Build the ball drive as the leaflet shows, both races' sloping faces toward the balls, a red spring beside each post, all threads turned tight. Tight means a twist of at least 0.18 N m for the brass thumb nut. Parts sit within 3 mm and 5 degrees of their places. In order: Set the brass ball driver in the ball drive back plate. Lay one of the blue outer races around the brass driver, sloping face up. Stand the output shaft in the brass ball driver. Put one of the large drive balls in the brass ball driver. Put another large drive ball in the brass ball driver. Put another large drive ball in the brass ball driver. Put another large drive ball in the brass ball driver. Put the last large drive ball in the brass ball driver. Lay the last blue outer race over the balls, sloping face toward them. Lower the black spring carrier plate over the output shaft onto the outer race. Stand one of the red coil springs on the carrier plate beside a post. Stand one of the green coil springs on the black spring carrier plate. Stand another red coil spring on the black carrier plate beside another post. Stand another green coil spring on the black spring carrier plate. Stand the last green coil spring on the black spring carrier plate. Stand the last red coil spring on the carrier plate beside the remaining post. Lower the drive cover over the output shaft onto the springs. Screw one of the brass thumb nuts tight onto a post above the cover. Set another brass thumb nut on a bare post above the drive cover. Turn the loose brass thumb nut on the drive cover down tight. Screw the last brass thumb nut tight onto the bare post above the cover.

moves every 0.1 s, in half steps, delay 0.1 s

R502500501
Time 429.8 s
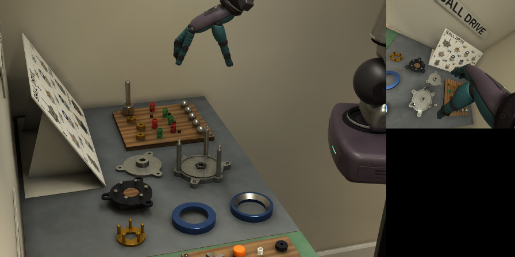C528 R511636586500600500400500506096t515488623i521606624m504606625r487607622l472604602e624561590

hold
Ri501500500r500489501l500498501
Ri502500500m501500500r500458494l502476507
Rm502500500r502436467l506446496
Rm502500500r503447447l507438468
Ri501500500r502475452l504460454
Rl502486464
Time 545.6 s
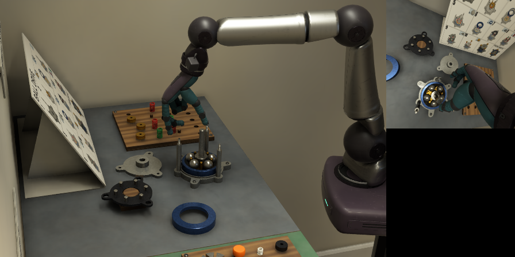C528 R502681590535593488407536511075t515496625i520598626m505574622r490540566l478539559e598618601

Ri502504499m501512499
hold
R504502493501502503500
R505506473503502506500
R509510448503506511500
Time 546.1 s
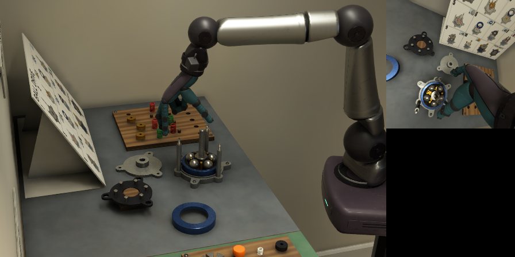C528 R502681590534593488407536511096t515488623i523606624m506606625r490540566l478539559e598618601

R512514425506508514500
R512518407507510517500
R514522392508510520500
R516526384509512521500
R517526378509512523500
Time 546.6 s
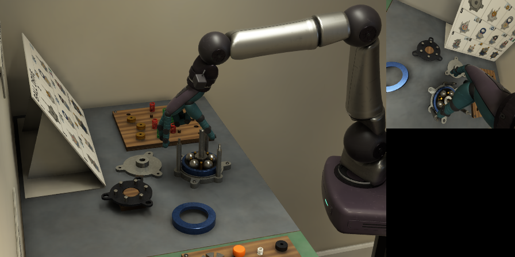C528 R503684575525596491405526517096t515488623i524606624m506606625r490540566l478539559e602617599

R518526376510512523500
R518526374510512523500
R518530376509512523500
R517536378509512523500
R515542395508510520500e497522428
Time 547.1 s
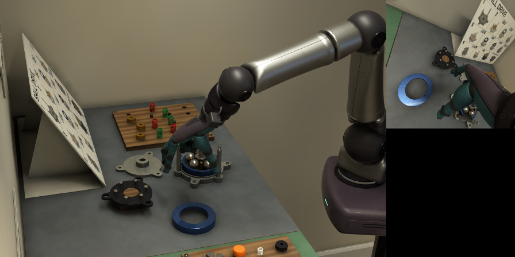C528 R505690551510599497404510527096t515488623i524606624m506606625r490540566l478539559e604618590

R512548421505508516500
R508548450
R507546474502502505500
R504534488
hold
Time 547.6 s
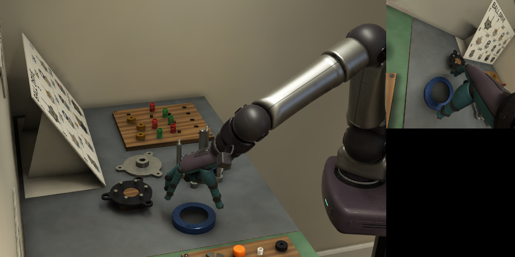C528 R507701535499600500405499532096t515488623i524606624m506606625r490540566l478539559e602622579

R502508501
hold
hold
hold
R502512501
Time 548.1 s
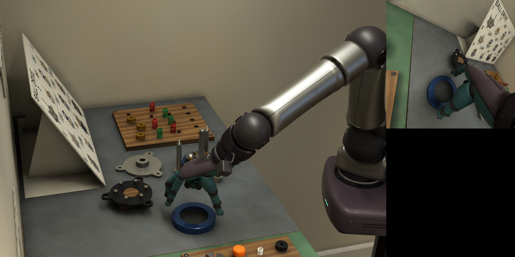C528 R507702535499600501405499532096t515488623i524606624m506606625r490540566l478539559e602622578

R502524501
R502532501
R502530501
R502524501
R502520501
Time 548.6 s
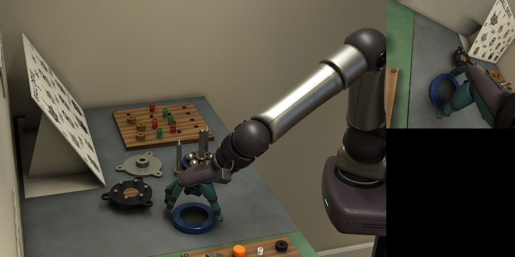C528 R507707534499600501405499532096t515488623i524606624m506606625r490540566l478539559e601623577

hold
hold
R503500504500502500500
hold
hold
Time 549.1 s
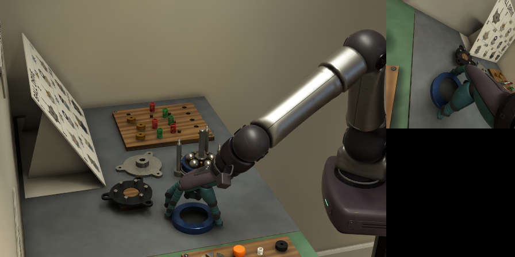C528 R507710534499600501405499532096t515487623i524606624m506606625r490540566l478539559e601624576

R502498501
Rt500506501i500492501m500494500
Rt500512502i500487501m500488500
Rt500505501i500496501m500488500
R502498501t500517504i500494503m500496501r500500499l501500499
Rt501534504i499487504m500491501r500500497l501500497
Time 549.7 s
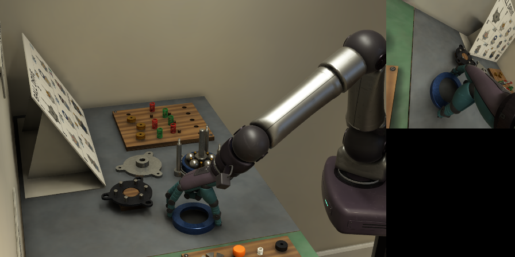C528 R507710534500600501405499533096t515489623i524601625m506600625r490540566l478539559e601624576

Rt502548501i499479503m500484500
Rt502545501i498476503m500482500r500500497
R501494503m500481500r500500497l501501498
R501486503m500480500l501501498
R503476504499500502500r500500497l501501498
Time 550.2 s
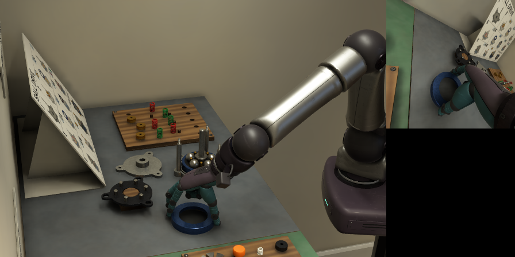C528 R507709534500600501405500533095t514493624i524603625m506602626r490540562l479540556e601624576

R503464504t503543500r500501497l500500498
R503450506
R502436510r500501497l500500498
R502420517
R503406529
